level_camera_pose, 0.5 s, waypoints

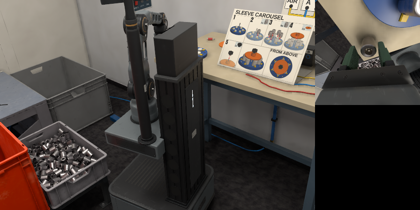R -20 655 1770, 10 99 6, 47 0 -88, 50. Base. Camera 1543, -5 50 87, 100 9 0
R495664692510599506547500412050 B500500500

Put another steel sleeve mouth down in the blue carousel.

R495664693500600500523500403050
